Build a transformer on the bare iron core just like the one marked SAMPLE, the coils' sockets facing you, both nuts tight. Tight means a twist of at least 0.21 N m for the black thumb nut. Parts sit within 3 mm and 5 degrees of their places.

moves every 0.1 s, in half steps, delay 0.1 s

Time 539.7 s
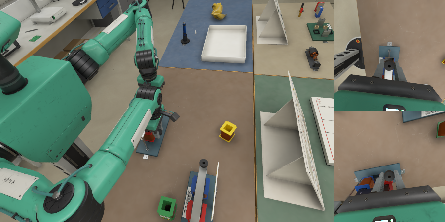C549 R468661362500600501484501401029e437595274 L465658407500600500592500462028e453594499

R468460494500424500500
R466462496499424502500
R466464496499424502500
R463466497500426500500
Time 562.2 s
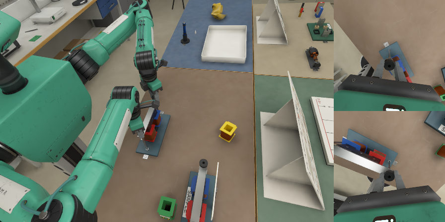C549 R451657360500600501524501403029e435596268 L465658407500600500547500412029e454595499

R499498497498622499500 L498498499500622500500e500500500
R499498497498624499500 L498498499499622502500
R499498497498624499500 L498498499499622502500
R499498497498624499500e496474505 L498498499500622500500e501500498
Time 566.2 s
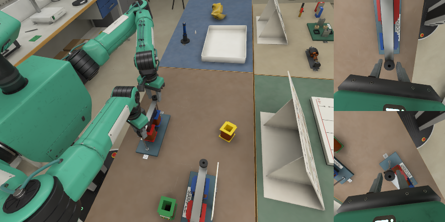C549 R451657360499600500412499548041e433583270 L465659407500600500403500525041e454595499

R498500499501380498500 L498500499501378498500
R498498499500378500500 L496498499500378500500e501496498
R498500499500378500500 L498498499500378500500
R498498499502378501500 L498498499500378500500
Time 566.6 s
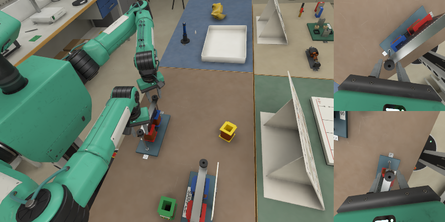C549 R452657360500600500404500473041e434587269 L465659407500600500413500450041e454595499

R496500499500378500500e503520497 L496498499500378500500e501498498
R496498499500378500500 L497498497501378498500
R496498499500378500500 L498498499501378498500
R498498499500378500500 L498498499500378500500e501498498
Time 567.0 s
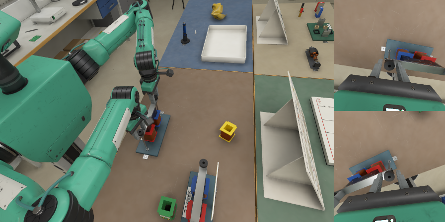C549 R451657360500600500471500404041e435593268 L465659407501600500496500400041e454595499

R498498499500378500500 L498498499500378500500
R498498499500378500500 L496498499500378500500
R498500499500380500500 L496498499500380500500e501498498
R496500499500388500500 L498498499501386498500
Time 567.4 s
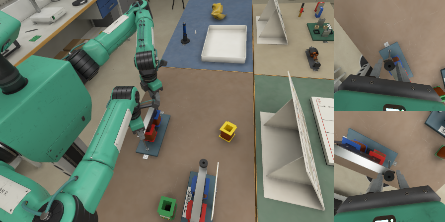C549 R452657360500600500557500418041e435597268 L465659407500600500575500434041e453595499

R496498499500428500500 L499498497501428498500
R498498499500472500478 L496498499500472500478
R498498499
hold
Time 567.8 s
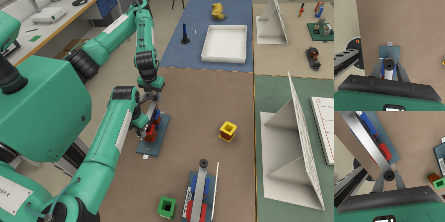C549 R451657360499600500580501440029e435599268 L465659407500600500593500462028e454595499

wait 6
L496498499
hold
hold
R499498497501546498500 L496498499500546500500e500496500
R499498497501594498500e497484501 L496498499500594500500
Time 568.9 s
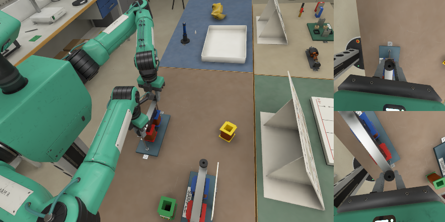C549 R451657360499600500578501437029e435599268 L465659407500600500591500459028e454595499

R499498497498614499500 L496498499500614500500
R499498497498616499500 L496498499500616500500e500500500
R499498497498614499500 L496498499500614500500
R499498497498614499500 L496498499500614500500
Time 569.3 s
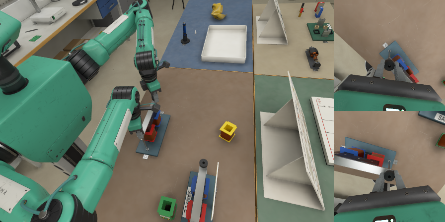C549 R451657360499600501498501400029e435595268 L465659407501600500522500403027e453594499

R499498497498616499500 L496498499499614502500
R499498497498616499500e498476506 L496498499499614502500e500500500
R499498497498616499500 L496498499500616500500
R499498497498616499500 L496498501500614500500
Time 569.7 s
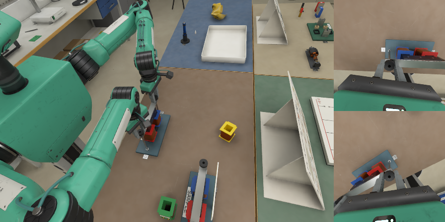C549 R451658360500600501424501434029e434591268 L465659407501600500442500418027e454595499

R499498497497616501500 L496498501500614500500e498498499
R499498497497616501500 L496498501500614500500
R499498497497616501500e497472510 L496498501500614500500
R499498497498616499500 L496498501499614502500
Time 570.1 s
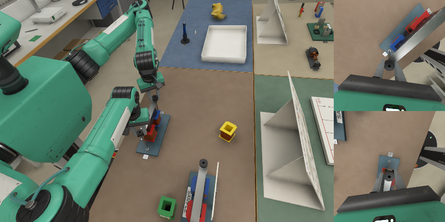C549 R451658360500600501401500512029e434586269 L465659407501600500401501487027e453595499

R499498497498616499500 L496498501501616503500
R499498497500614500500 L496498501502614501500
R499498497500616500500 L496498501500614500500e499498497
R499498497500616500500e493466510 L496498499499614502500
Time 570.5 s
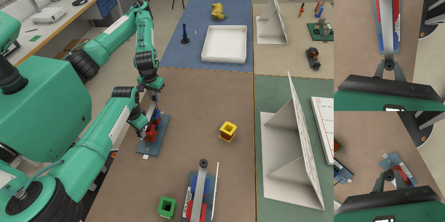C549 R451658360500600501442499582029e433581271 L465659407501600500424501565027e454596499

R499498497500616500500 L496498501501614503500
R499498497499616502500 L496498499502614501500
R499498497499616502500 L496498499502614501500
R499498497498616499500 L496498499499616502500
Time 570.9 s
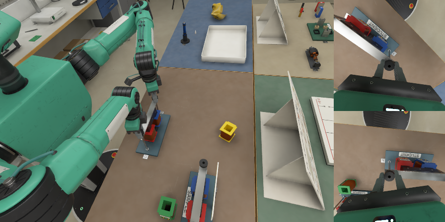C549 R452658360499600501521500598030e431574273 L465659407501600500496500600027e454596499

R496498499498618499500 L498498499499616502500e499502502
R496498499500610500500 L498498499500610500500
R496498499500570500500 L498498499500572500500
L496498499500530500500
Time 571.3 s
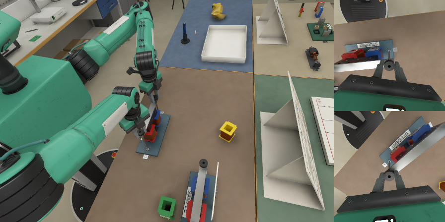C549 R452658360500600501578500563029e429568275 L465659407500600500559500581030e454597499

hold
hold
L499498497500520500500
L499498497500536500500
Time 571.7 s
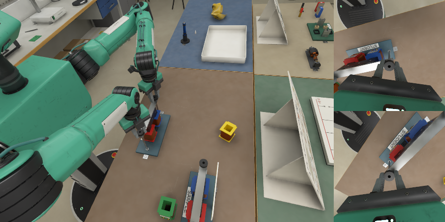C549 R451658360500600500581500559029e429567276 L465659407500600500567500574029e454597499

L497498497500528500500
L496498499
hold
hold
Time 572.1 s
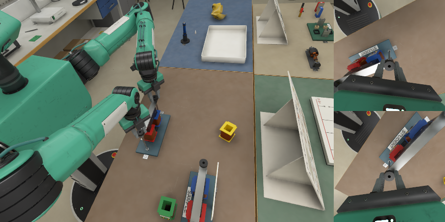C549 R451658360500600500581500559029e429567276 L465659407500600501576500565028e454597499

R498498499500502500514 L496498499500500500515
hold
hold
hold
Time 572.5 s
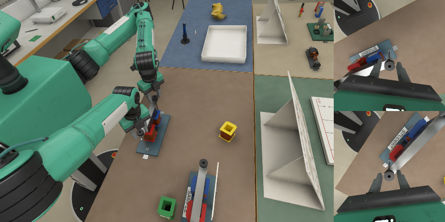C549 R452658360500600500581500559043e429567276 L465659407500600500576500565043e454597499

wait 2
R496482499 L501480498
R495460496500500500540 L504460501500498500540
R484434483500498500540 L510434516500482500540e481490513
R470418463500496500540 L520418536500460500540e465494525
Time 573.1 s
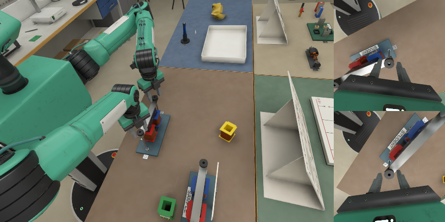C549 R451652359499600500581500559059e426564274 L466654408500600500575500566061e452596500

R451420441501494498535 L537420556501440498533
R441432427500494500500 L549436570501430498500
R443448428500494500500e437474426 L551454570500434500500
R450464438 L546466560502446501500
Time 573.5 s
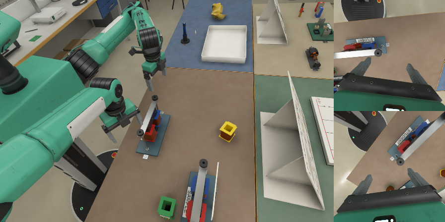C549 R441637347500600500579499562105e413556259 L474639420501600500540500592105e443600507

R464478455499496502500 L534478544502466501500
R477486472499498502500 L521486527502484501500
R490492486 L508494513
hold
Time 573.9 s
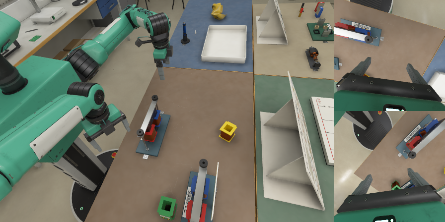C549 R435632338500600500577500563105e407555252 L481635429500600500519500598105e440602509

R496500499
hold
hold
hold
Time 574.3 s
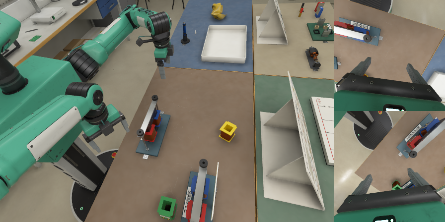C549 R435632338500600500577500563105e407555252 L481635429500600500519500598105e440602509

hold
hold
hold
hold
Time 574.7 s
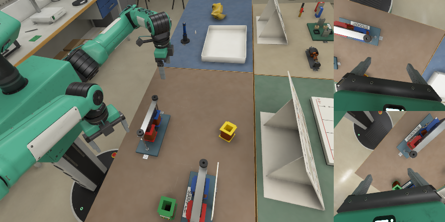C549 R435633338500600500577500563105e407555252 L481635429500600501519500598105e440602509

done
